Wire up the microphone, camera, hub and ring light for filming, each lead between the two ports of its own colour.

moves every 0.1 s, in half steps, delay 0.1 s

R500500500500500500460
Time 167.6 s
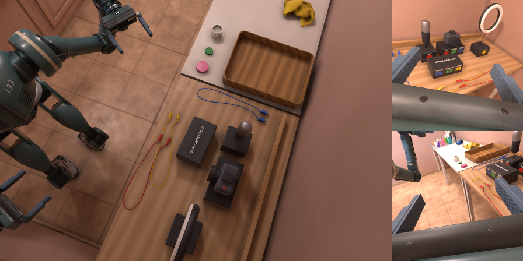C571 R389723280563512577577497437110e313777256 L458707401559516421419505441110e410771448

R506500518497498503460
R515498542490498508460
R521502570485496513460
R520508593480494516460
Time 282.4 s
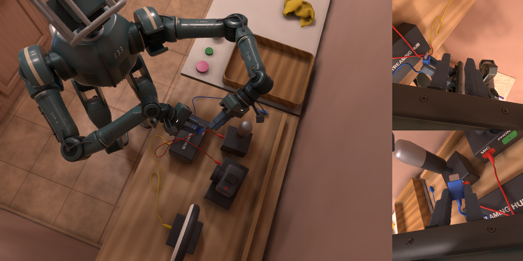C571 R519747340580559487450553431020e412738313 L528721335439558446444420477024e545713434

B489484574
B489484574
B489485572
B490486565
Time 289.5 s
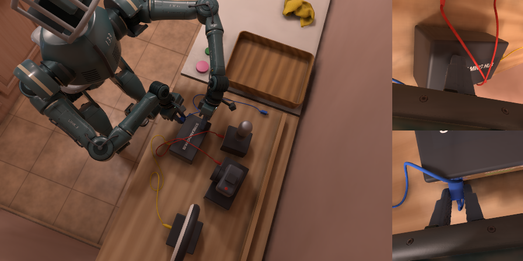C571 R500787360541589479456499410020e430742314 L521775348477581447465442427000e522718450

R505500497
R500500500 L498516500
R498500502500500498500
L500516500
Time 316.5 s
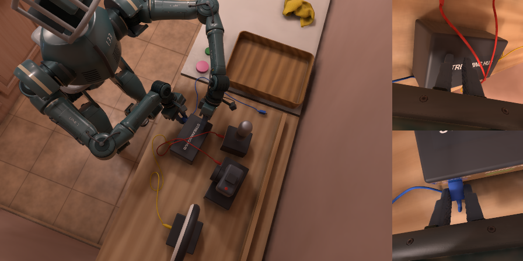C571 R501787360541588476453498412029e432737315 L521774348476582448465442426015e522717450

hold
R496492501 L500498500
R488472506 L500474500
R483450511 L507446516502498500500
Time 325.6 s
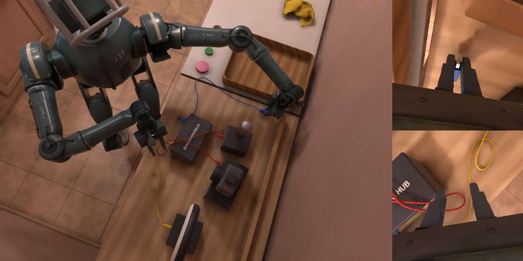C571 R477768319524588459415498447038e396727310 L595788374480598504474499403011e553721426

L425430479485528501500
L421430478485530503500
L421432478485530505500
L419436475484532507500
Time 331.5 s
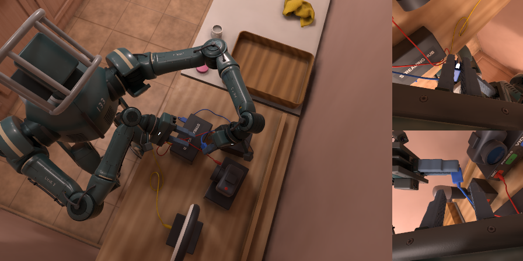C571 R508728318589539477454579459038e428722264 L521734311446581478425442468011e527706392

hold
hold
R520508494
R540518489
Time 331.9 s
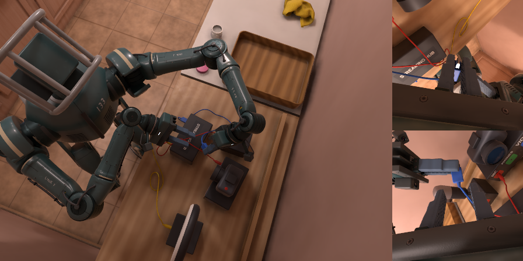C571 R508728318589539477455579459038e428722265 L521734311446581478425442468011e527705392

R548522486502500500500
R544520487e503494505
R535516490e502478502
R526512494e503484505
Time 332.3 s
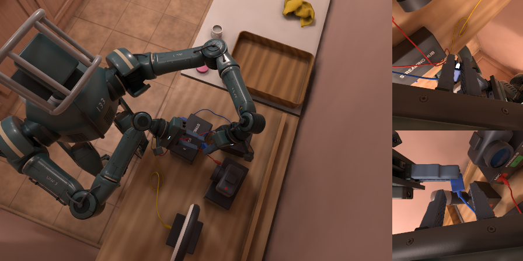C571 R518733315589540477454579460038e429721266 L521734311446581478425442468011e527705392

R515506497
hold
hold
hold
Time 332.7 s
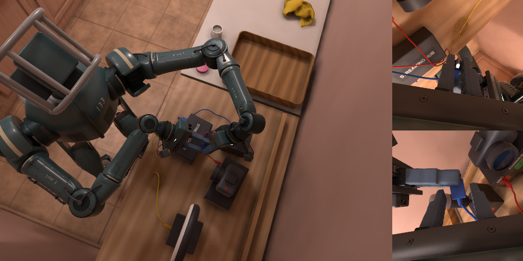C571 R521734315589540477454579460038e429721266 L521734311446581478425442468011e527705392

hold
R498500498502500500500
R499500496502498500500
R501502496502498500500
hold
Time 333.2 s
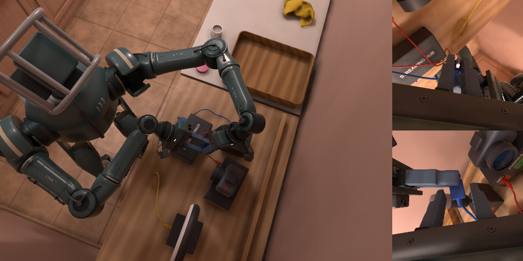C571 R521734314589540478455580460038e429721265 L521734311446581478425442468011e527705392

R500500500
hold
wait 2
R500500500500500500462
hold
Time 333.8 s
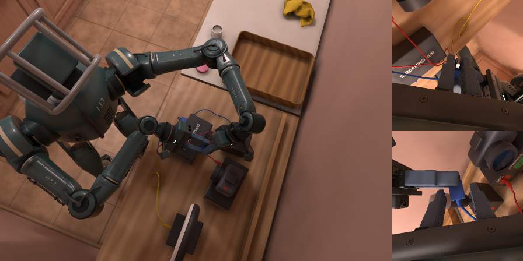C571 R521734314589540478454580461037e429721265 L521734311446581478425442468011e527705392

hold
hold
hold
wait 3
L500500500500500500513
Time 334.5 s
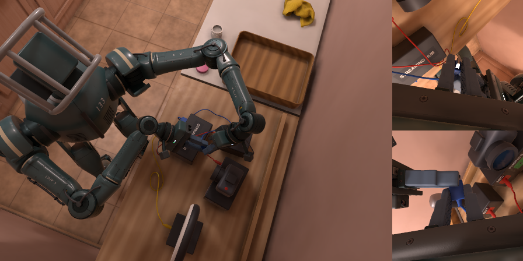C571 R521734314589540479455580461020e429721265 L521734311446581478425442468011e527705392

hold
hold
hold
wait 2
R491500504499498504500 L516482493
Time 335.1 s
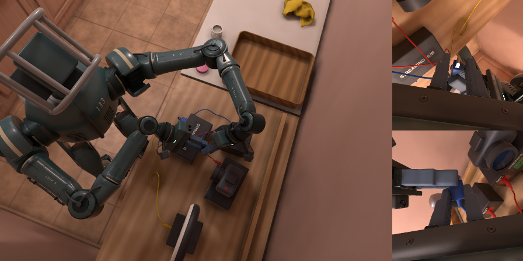C571 R521734314589540478454580461020e429721265 L521734311446581478425442468024e527705392

R481506502496494509500 L531468480500500498500
R482522480492490519500 L526472450503500488500
R490540455488486526500 L512490421507502479500
R496552446486484527500 L508502403510504474500
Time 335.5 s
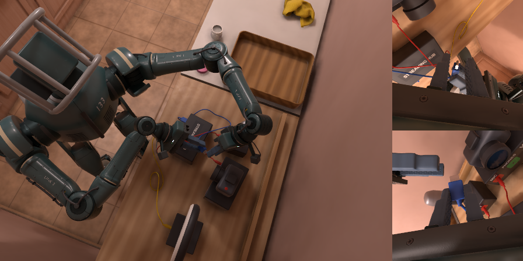C571 R518737312586548481449573455020e426721261 L526729304450584480422446467024e526700380

R497558450484484527500 L511512400513504470500
R500560457481484529500 L516520401511504468500
R499560461479484528500 L519528406512504466500
R500560463478484526500 L527542416512504464500
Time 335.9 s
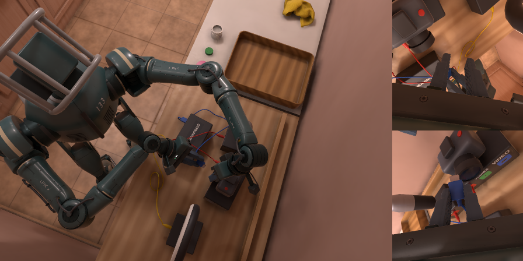C571 R518749301576562484442555440020e422721258 L529731283469594489412467466024e518697354

R502564466476486523500e502498502 L533554426510506463500
R501566469477486521500e502500502 L540568441510506465500
R502566472475484521500 L542580458510504465500
R504568474473484519500 L546590478510504463500
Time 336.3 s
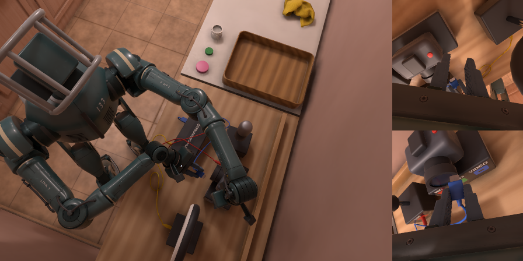C571 R518761295568570480442536427020e423721258 L535741270490599498406489467024e510700338

R503572478472484516500 L547594492510504465500
R504574481472486514500 L544592506507504469500
R506572483473486512500 L538584513506504473500
R505560489477490509500 L529566517504504481500e515510514
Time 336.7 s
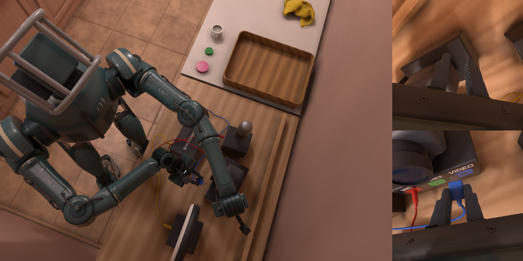C571 R519778289561574472448510415020e426726262 L545763268517598506406518471024e510708336

R502544492485492505500 L518544512503502486500
R501522496493496503500 L508520508
hold
hold
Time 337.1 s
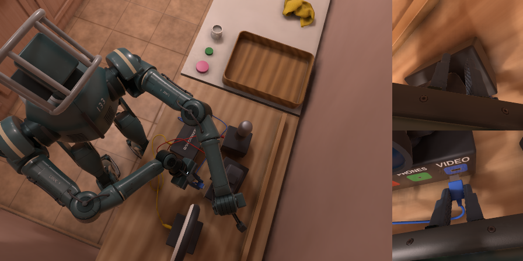C571 R519786288560573468453500412020e427728263 L549771270525597507407526472024e511709337

hold
hold
R502500498501500504500 L496516501500500500476
R503502497504502509500 L493530505
R503502497506502512500 L493532505
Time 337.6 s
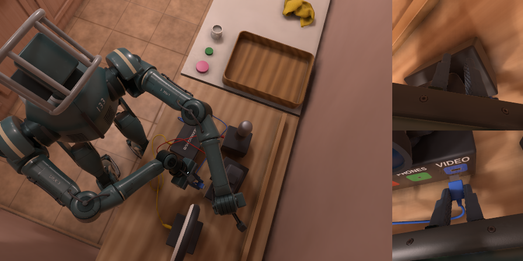C571 R520786288558575468452500412020e428728264 L548773270525597507407526472013e512710337

R502502498507502514500 L497526503
R503500497505502513500 L498522502
R503500497506500512500 L500524502
R503502497506500510500
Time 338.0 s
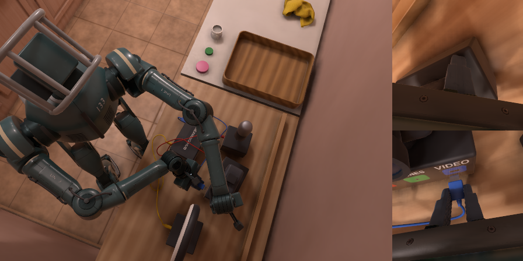C571 R520786287550581471451499413020e429727266 L547776271525596507408526472000e513711338

R503504497505500507500
R507504495503500505500
R510502494
R510502494
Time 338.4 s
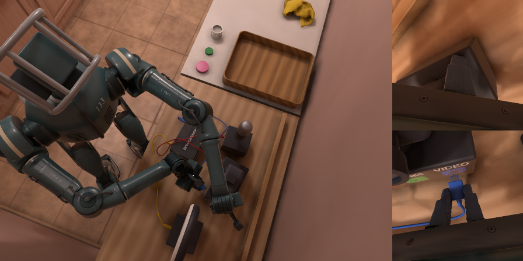C571 R521786287547584473451499413020e430728267 L547776271525596507408526472000e513711338

R512502492
R514502493
R514500491
hold
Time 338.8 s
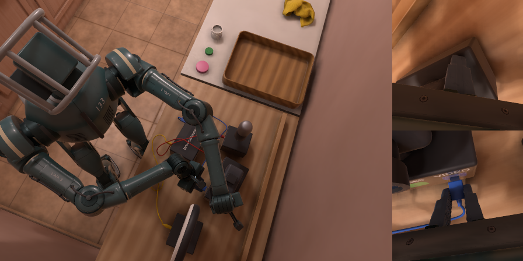C571 R522787286546585473451499413020e430728268 L547776271526596507408526472000e513711338

R512500492498500498500
hold
hold
R514500493 L500520502
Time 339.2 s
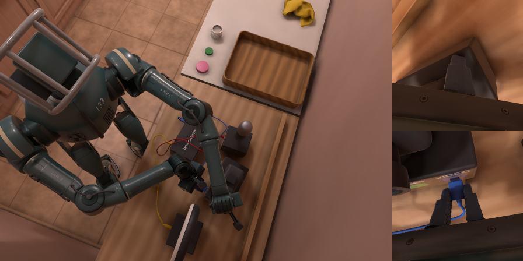C571 R522787286546585473451499413020e431728268 L547776271526596507408527472000e513711338

R517500489 L498518502
R521500488 L497516503
R526500485
R524500487 L495516503
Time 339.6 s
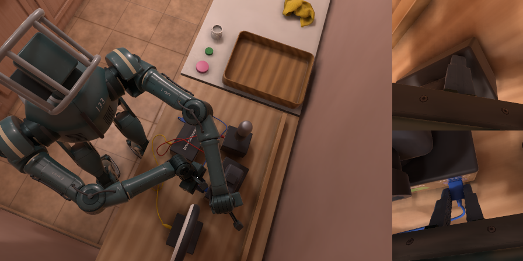C571 R524787285545585474451499413020e431729270 L547776271526596507408527472000e513711338

R524500485 L495516503
hold
hold
R517498489
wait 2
R514500491
R514500493497500495500
R510500494
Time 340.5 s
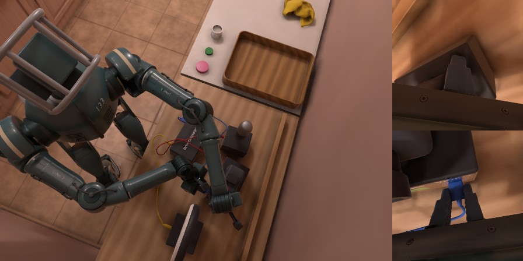C571 R525787285545586474451499413020e432729270 L547776271526596507408527472000e513710338

R505500497 L498516502
R502500498
R500500500 L500516500
R500500502
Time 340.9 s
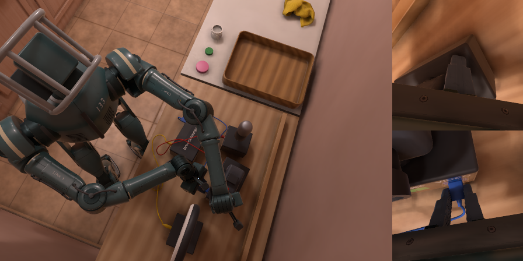C571 R525787285546585473451499413020e431729270 L547776271525596507408526472000e513711338

hold
hold
R498500502500500500512
hold
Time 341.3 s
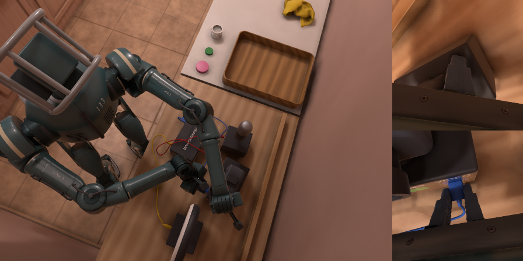C571 R524787285546584473451499413024e431729269 L547776271525597507408526472000e513711338

hold
hold
R496492501 L498502500
R486472507 L500478500
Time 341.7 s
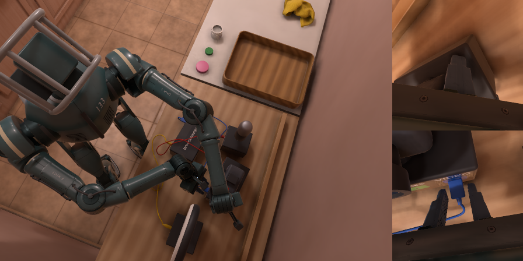C571 R524786285546584473451499413032e431728269 L547776271525597507408526472000e513711338

R478448505 L505442497496500499500
R477426495e479452475 L514410493487504495500
R474414486e477442474 L524398493477506491500
R470408487 L533398497472508487500
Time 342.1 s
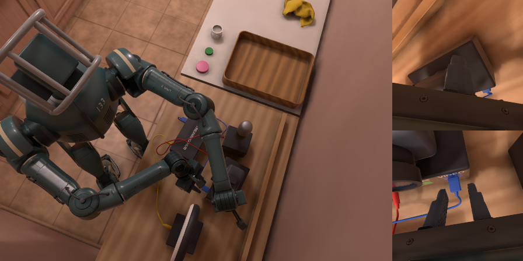C571 R519772284547584473451499413032e427719264 L550760270528596498408527472000e514702343

R461418508 L539402507468508487500
R453436534 L544412522468510489500
R456462549 L538442533472508489500
R468488552 L524482538477506491500
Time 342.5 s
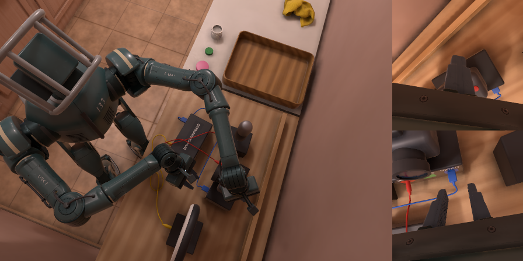C571 R510757290547584473451499413032e423710261 L558742274536590475409529472000e520694361

R481504537 L510506527485504494500
R492504517 L505508513
hold
hold
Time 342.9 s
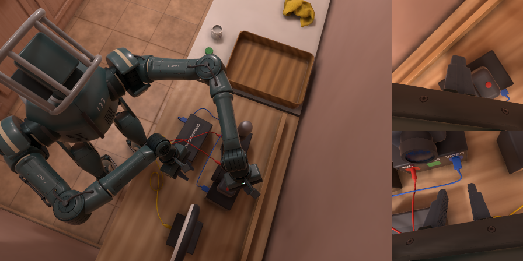C571 R507758295547584473451499413032e424709262 L560743278538587468409530471000e522695369

hold
L500502500500500500530
hold
hold
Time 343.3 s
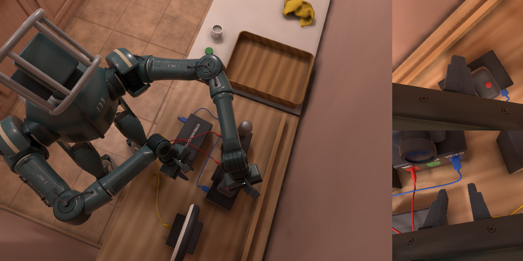C571 R507758294546584473451499413032e424709262 L559743278538587468409530471003e522695369

L500500500
hold
hold
hold
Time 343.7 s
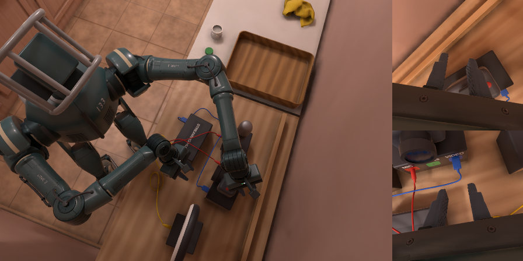C571 R507758294546584473451499413032e424709262 L559743278538587468409530471030e522695369

hold
hold
hold
hold
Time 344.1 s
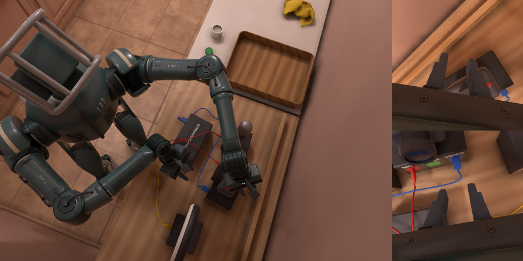C571 R507758294546584473451499413032e424709262 L559743278538587468409530471030e522695369

hold
hold
hold
hold
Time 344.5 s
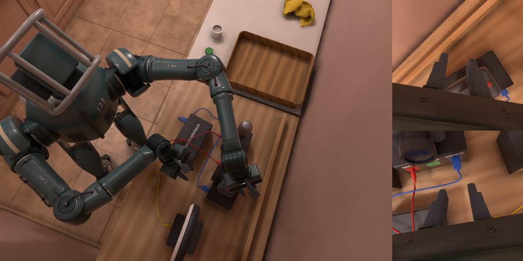C571 R507758294546584473451499413032e424709262 L559743278538587468409530471030e522695369

done
